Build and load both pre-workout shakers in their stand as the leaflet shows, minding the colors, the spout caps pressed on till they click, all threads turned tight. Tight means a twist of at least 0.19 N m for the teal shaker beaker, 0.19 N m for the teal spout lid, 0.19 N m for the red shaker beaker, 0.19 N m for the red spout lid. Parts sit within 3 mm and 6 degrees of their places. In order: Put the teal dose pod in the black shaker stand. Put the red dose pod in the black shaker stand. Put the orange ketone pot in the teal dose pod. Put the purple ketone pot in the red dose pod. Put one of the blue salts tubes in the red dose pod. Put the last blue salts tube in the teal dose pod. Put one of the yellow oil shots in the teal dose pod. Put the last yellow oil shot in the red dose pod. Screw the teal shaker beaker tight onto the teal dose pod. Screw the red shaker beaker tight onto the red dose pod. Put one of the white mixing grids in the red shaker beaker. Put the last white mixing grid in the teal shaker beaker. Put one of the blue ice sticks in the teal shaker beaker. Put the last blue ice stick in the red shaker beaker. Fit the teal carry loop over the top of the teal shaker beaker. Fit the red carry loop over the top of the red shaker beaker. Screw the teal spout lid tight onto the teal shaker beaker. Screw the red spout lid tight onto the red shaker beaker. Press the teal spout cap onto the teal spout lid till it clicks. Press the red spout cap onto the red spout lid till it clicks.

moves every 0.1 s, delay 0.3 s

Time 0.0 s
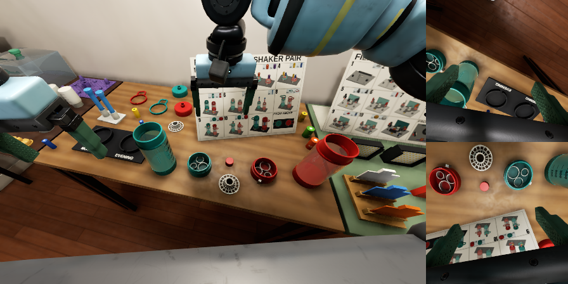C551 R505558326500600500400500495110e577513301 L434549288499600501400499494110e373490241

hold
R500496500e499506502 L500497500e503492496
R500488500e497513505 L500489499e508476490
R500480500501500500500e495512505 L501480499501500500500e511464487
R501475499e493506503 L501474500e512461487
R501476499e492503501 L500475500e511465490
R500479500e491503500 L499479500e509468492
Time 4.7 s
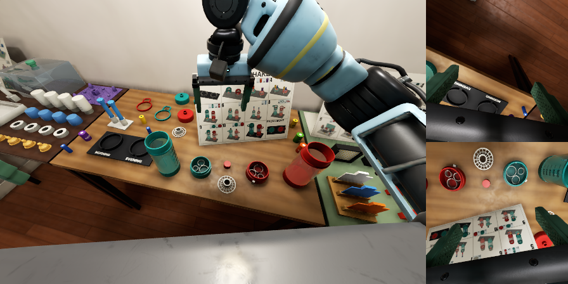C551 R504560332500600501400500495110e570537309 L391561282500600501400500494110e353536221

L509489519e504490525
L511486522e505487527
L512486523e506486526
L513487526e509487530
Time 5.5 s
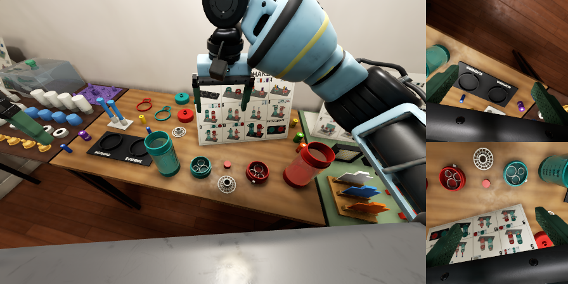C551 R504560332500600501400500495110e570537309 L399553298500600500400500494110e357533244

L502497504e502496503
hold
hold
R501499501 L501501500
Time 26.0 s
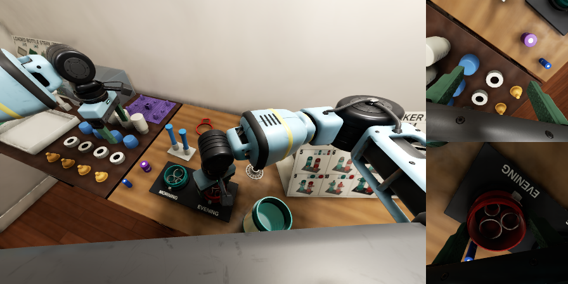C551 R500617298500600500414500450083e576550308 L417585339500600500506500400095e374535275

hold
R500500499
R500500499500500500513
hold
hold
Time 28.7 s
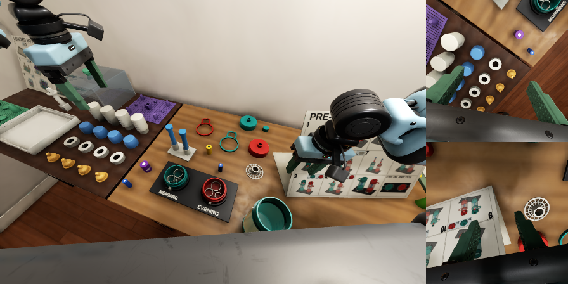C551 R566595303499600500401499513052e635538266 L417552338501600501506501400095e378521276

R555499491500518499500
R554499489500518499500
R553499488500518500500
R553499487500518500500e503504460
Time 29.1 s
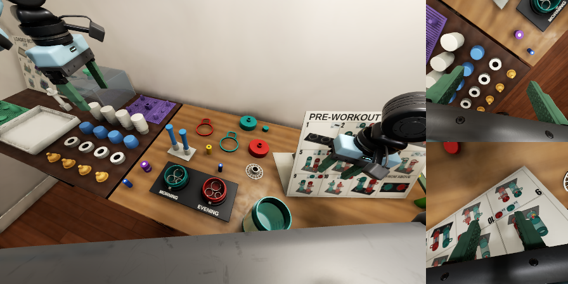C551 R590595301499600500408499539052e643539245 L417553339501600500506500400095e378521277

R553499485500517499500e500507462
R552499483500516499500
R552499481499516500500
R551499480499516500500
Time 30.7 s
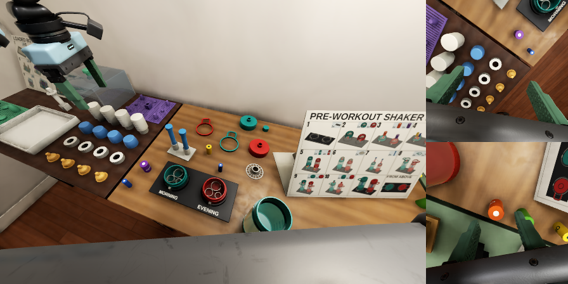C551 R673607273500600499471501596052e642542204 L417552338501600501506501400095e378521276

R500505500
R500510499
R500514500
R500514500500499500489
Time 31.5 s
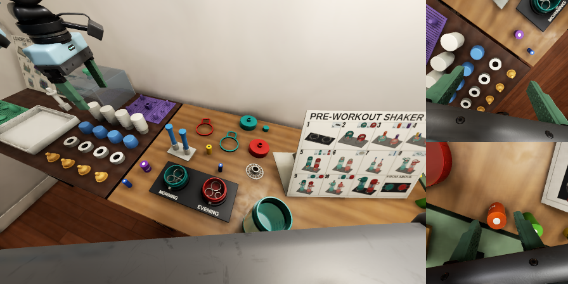C551 R674616273501600499471501596043e643542205 L417552338500600500506500400095e378521276

hold
R500500500500500500481
hold
hold
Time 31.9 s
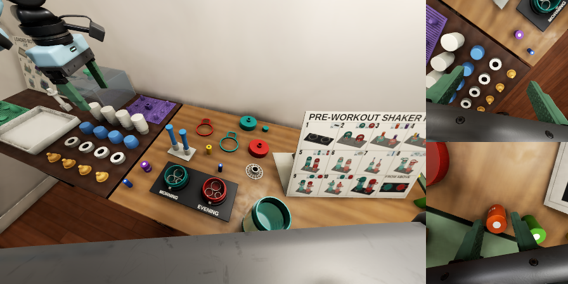C551 R674619273501600499471501596041e643544206 L417553339500600500506500400095e378521277

hold
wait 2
R498489500500500500490
R493479501500498500500
R479475504500495500500
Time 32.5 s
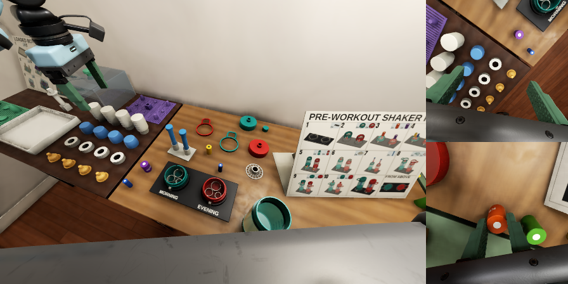C551 R674619273501600499471501596029e643544205 L417553339500600501506500400095e378521277

R464477508500493500500
R454481510500491500500e498501494
R449487510500490501500e499503498
R447491511500489501500e501500504
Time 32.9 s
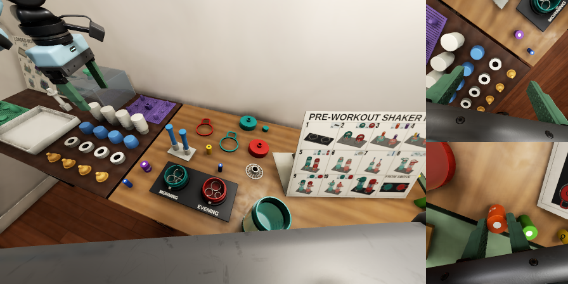C551 R671613274501600500469501595029e642543203 L417553339500600501506500400095e378521277

R447493511500488501500e502498507 L500498500500500499500
R446496511499487501500e504499513
R446497511499487501500e505499516
R446495512500486501500e505499523
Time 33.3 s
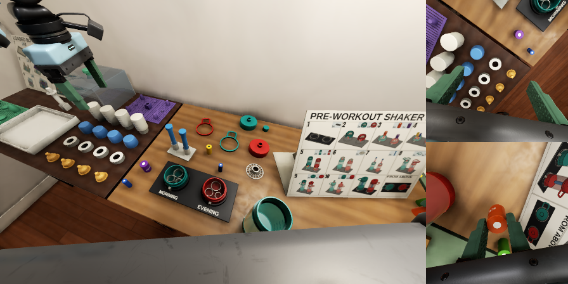C551 R648604278501600500454500589029e642542202 L417552338500600501506501400095e378521276

R447498510500486501500
R447497511500486500500
R447497510500485500500
R447497510500484501500
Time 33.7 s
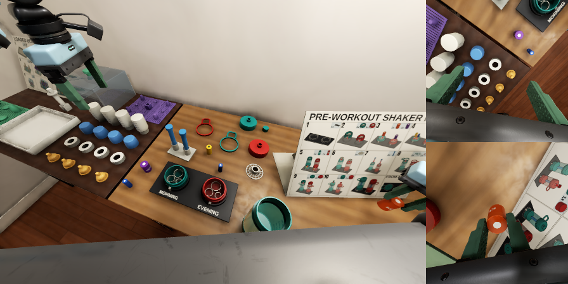C551 R624602283501600500437501578029e644542209 L417552338501600500506500400095e378521276

R447497510500484501500
R446497511500484501500
R447497511500484500500
R448497510500484500500e486493560
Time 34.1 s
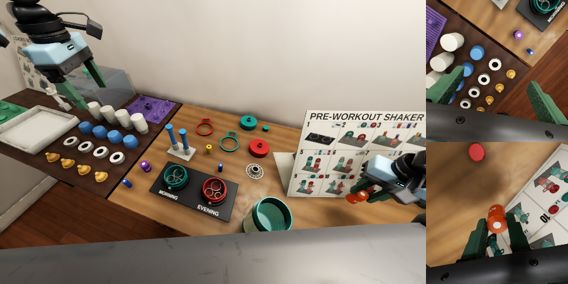C551 R604601287501600500423500564029e646540225 L417552338501600500506500400095e378521276

R447497510500483501500e480492560
R447496511500483501500
R447498510500484501500
R447497511500484500500
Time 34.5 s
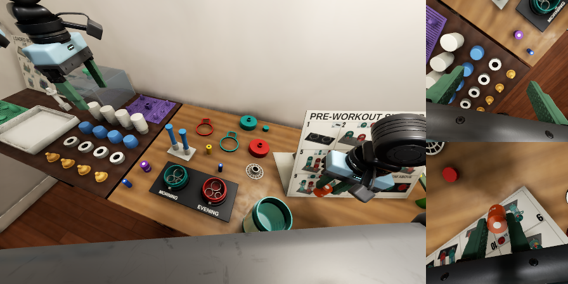C551 R578600292500600500409500541029e642539250 L417552338501600500506500400095e378521276

R446496511500483500500e460494553
R446496510500484501500e457493547 L500500500
R447496510500484501500e452495542
R448497511500484500500e451498537
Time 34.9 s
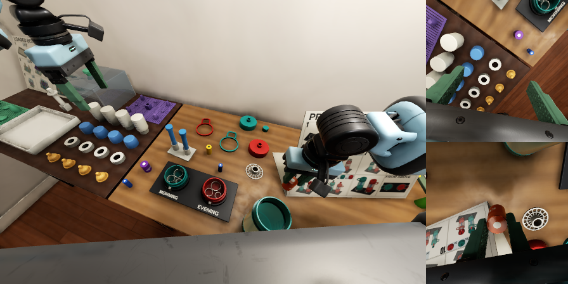C551 R554599297500600500401500517029e628538277 L417553339501600500506500400095e378521277

R447497511500485500500e451498532
R447497510500485501500e448498527
R447497510501485501500
R448496511501486501500
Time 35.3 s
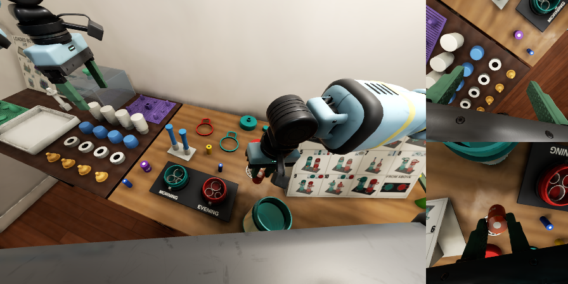C551 R531597302500600499400500492029e607536296 L417552339501600500506500400095e378521277

R447496511500487501500
R447498510500488500500
R447500510501488500500e447499506
R446502511501488501500e447500503
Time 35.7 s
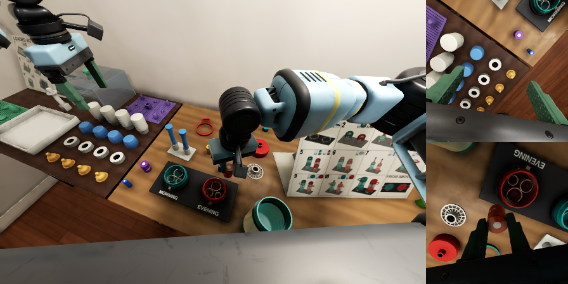C551 R508595306500600500405500470029e585535306 L417552338501600500506500400095e378521276

R448504511500489501500e449503499
R453509510500491500500e453508496
R459512509501493501500e459508494
R474518506501495501500
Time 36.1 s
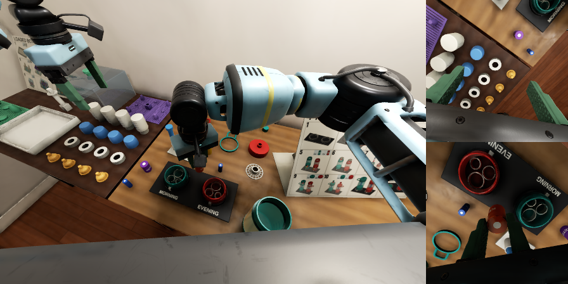C551 R485595311500600500412500453029e561535309 L417552339501600500506500400095e378521276

R487516504501496501500
R496510502
R499504501500500500500
hold
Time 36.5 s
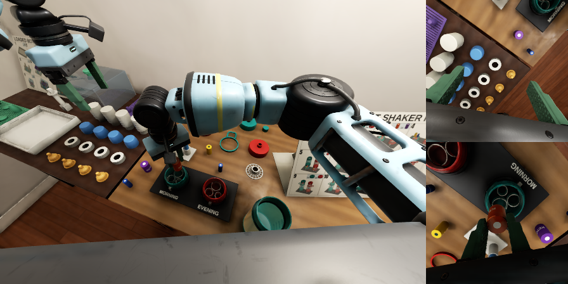C551 R467601315500600500418500443029e544540308 L417553339501600500506500400095e378521277

hold
R501505500
R502511499
R501514499
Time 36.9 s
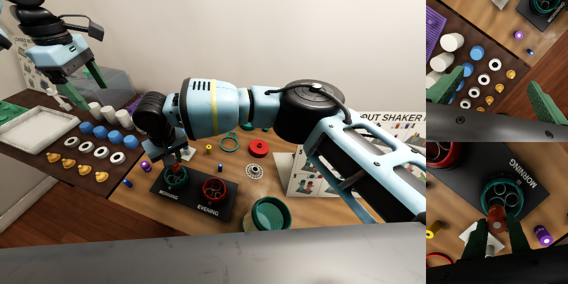C551 R466604315500600500419500442029e542541307 L417553339501600500506500400095e378521277

R500513500
R500511500
R500509500
R500511500
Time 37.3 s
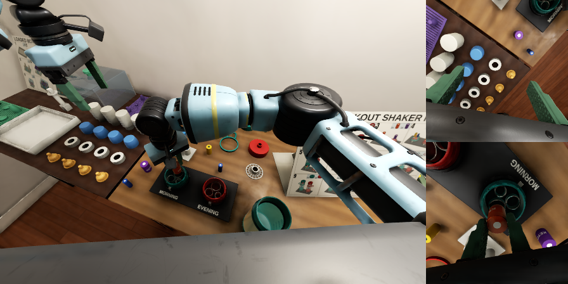C551 R466608315500600500419500442029e542543307 L417553339501600500506500400095e378521277

R500513500
R500509500
hold
hold
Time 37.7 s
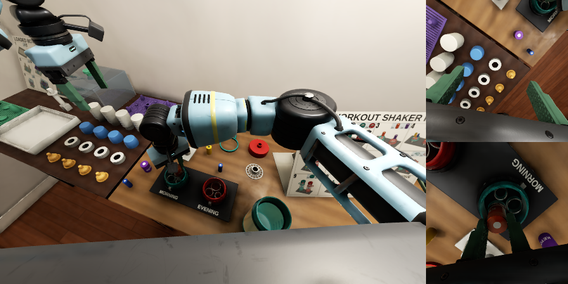C551 R466612315500600500419500442029e542546307 L417553339501600500506500400095e378521277

R500500500
hold
R500500500500500500510
R500500500500500500509
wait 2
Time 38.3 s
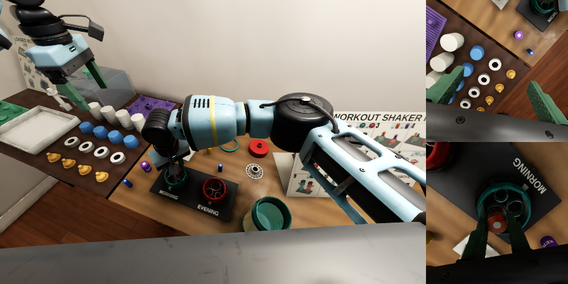C551 R466615315500600500419500442029e542548307 L417553339501600500506500400095e378521277

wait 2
R501490500 L503506497500501500495
R504478500e505485503 L507515493500503500480
R514469502e515479505 L509527490500505500500
R526465504e527479506 L511538488500506500482
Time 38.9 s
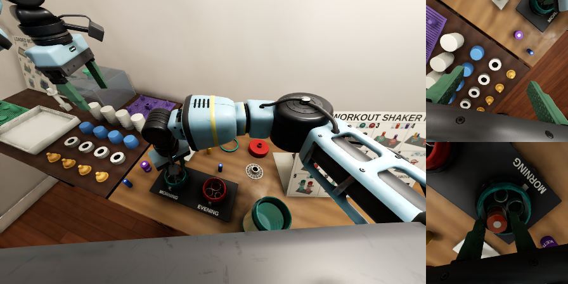C551 R466615315500600500419500442038e542548307 L417553339501600500506500400095e378521277

R537466506e537480505 L513544487500508500500
R542470506e542484504 L513547486500510500491
R545472507e544485501 L512547487500511500500
R546475507e546485498 L512549487500511500500
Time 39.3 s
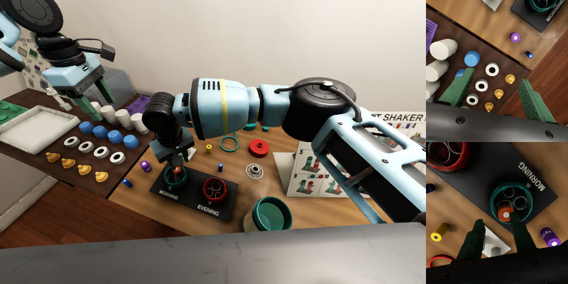C551 R472602316500600500419500442038e549539308 L421564335501600500499500400061e376526275

R547475507 L513546488501510499500
R548478507 L512548487500509500500
R549477507 L510543488500508500500
R549478507 L509538490500507500500
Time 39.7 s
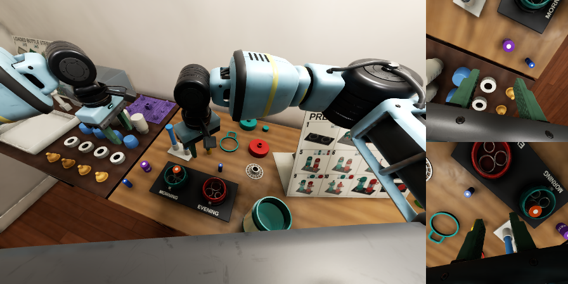C551 R491589319499600501419500442038e568532309 L426585329500600501483501401052e373535274

R548478507 L506529493500504500500e501509501
R549479507e540489482 L504520496500502500500
R550481507 L501509498
R549484507 L500503499
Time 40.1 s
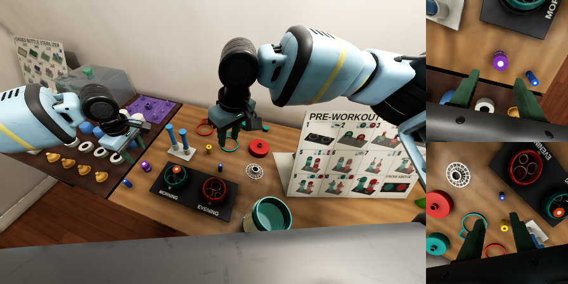C551 R510581321499600500419500442038e588529305 L430602325500600500472500404052e373543274

R546490507
R542496506
R529505504
R516511503
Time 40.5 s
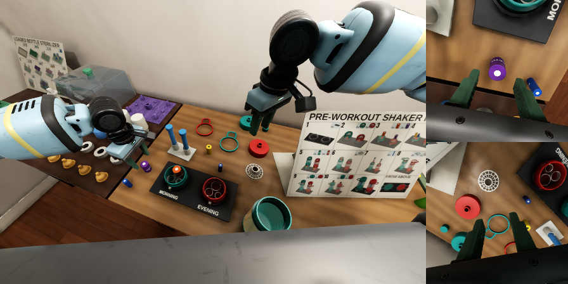C551 R534571324499600500419500442038e605526296 L432609323500600501469501405052e373544274

R506508501
hold
R499500500
hold
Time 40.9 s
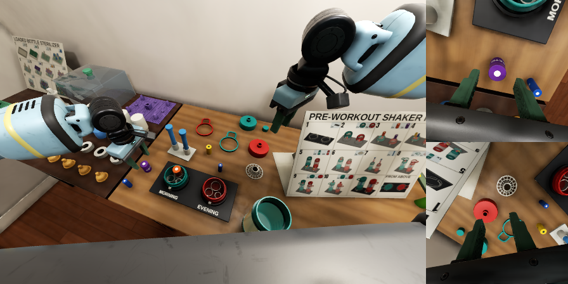C551 R547573326500600500419500442038e614529290 L431609323500600501469501405052e373544274

L501501500
L501505500
L500510500499501500500
L500513500
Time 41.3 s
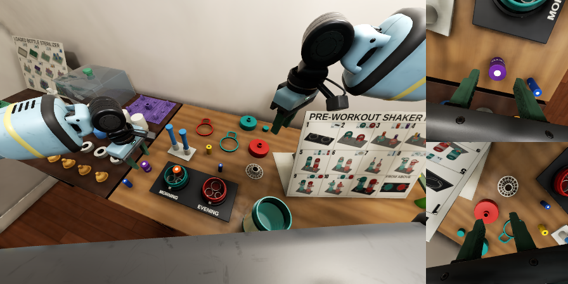C551 R548573326500600500419500442038e615529290 L431609323500600501469501405052e373544274

L500514500500500500489
L500512499
L500507500
L500504500
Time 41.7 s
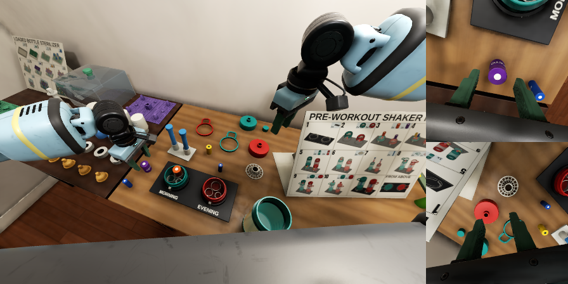C551 R548573326500600500418500442038e615529290 L432613323500600500469500405052e374546275

hold
hold
L500499500500500500481
hold
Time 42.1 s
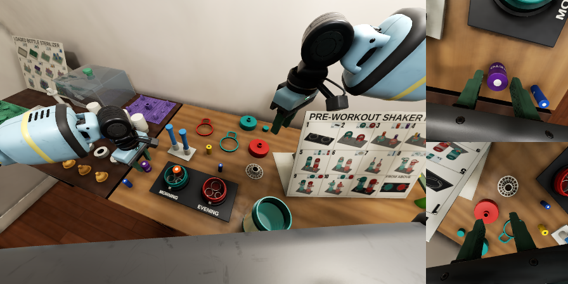C551 R548573326500600500418500442038e615529290 L432617323500600500469500405041e374548275

L500500500
hold
hold
hold
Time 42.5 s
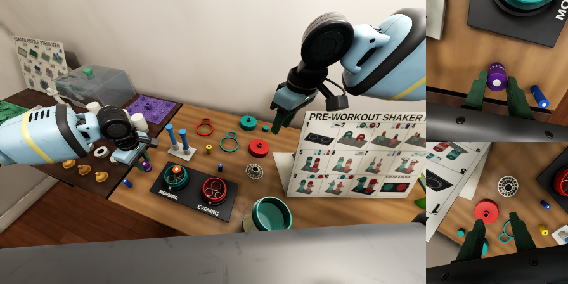C551 R548573326500600500418500442038e615529290 L432616323500600500469500405029e374548275

L500490500500501500490
L502479499500502500500
L511469497500505500500
L521465494500508500500
L533468491500510500500e513485515
L541475488500512500500e520487520
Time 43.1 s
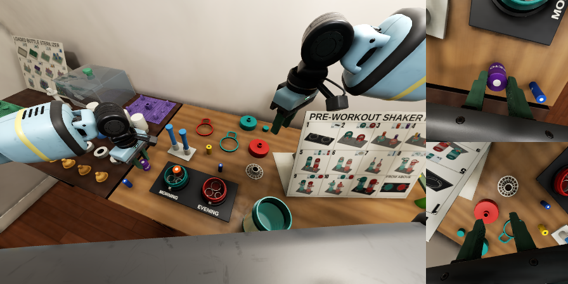C551 R548573326500600500418500442038e615529290 L432612323500600500468500405028e374546274

L546483487500514500500e525491523
L548488486500515500500e529494524
L549493485500515500500e532497524
L550494486500515499500e534497523
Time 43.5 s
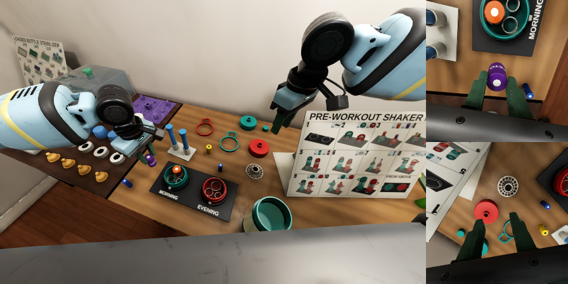C551 R548573326500600500418500442038e615529290 L443600320500600500456500410028e379540280

L550497485500515499500e537499522
L549499485500515500500e541500521
L550501486500514500500e544500519
L549503486500513500500
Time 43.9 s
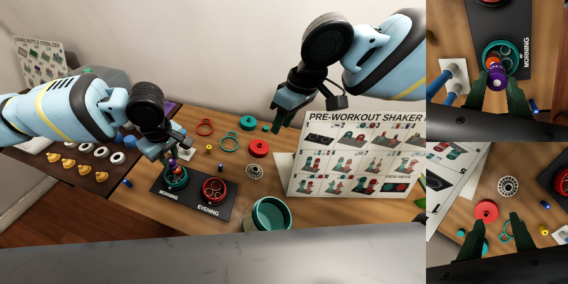C551 R548573326500600500418500442038e615529290 L467595313500600500435500424028e394538291

L544507487500511499500
L538512489500509499500
R500500500 L525514493500506500500
L513514496500503500500
